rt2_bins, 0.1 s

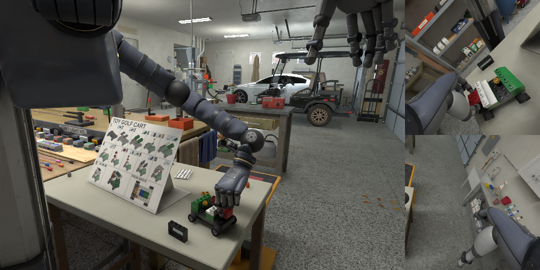R 442 -316 484, 0 0 -100, 100 0 0, 96, tips 15 -12 123, 21 106 124, 4 106 125, -13 107 122, -28 104 102. L 400 -50 67, 0 0 -100, 91 42 0, 15, tips 14 -26 124, 15 -67 125, 7 -45 62, -10 -43 56, -22 -41 51. Base. Camera 83 -595 458, 39 89 -25, 92 -40 1

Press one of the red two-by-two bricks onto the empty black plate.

0 128 128 128 128 128 128 0 128 128 128 128 128 128 128 128 128 128 128 128 128 128 128 128 129 126 128 128 128 255 128 128 128 128 128 128 128 128 128 128 128 128 128 128 128 128 128 128
